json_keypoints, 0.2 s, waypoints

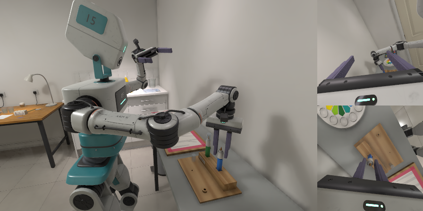R 588 -170 980, -1 0 -100, -83 55 0, 32. L 344 116 1392, 59 -80 -7, -77 -54 -35, 128. Base. Camera 343 -720 1374, -2 95 -30, 100 1 -4
{"right": {"points": [588.3, -169.3, 1100.1, 609.2, -183.9, 980.0, 566.2, -155.4, 980.1]}, "left": {"points": [272.5, 212.3, 1400.1, 287.1, 76.3, 1366.0, 400.6, 156.0, 1417.5]}, "base": [0.0, 0.0, 0.000]}

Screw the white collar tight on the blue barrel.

{"right": {"points": [588.5, -168.9, 1100.3, 613.6, -173.7, 980.3, 562.7, -165.2, 980.4]}, "left": {"points": [272.4, 212.6, 1399.8, 286.9, 76.6, 1365.7, 400.5, 156.2, 1417.2]}, "base": [-0.5, 0.0, 0.000]}
